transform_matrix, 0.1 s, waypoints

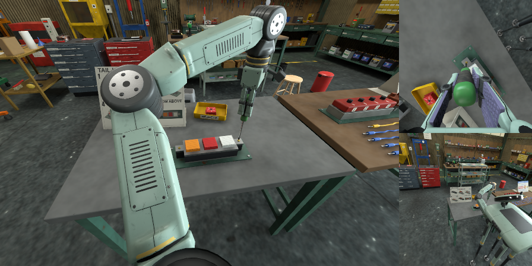R 691 -229 214, 2 -1 -100, -81 58 -2, 28. Base. Head -7 40. Camera 241 -10 497, 76 -9 -64, -11 -99 0
matrix: -0.584 -0.811 0.021 0.691 -0.812 0.584 -0.012 -0.229 -0.002 -0.024 -1.000 0.214; gripper: 0.028
base: 0.000 0.000 0.000
head: -0.115 0.700

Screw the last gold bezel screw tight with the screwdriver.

matrix: -0.091 -0.995 0.025 0.692 -0.996 0.091 -0.009 -0.229 0.006 -0.026 -1.000 0.215; gripper: 0.022
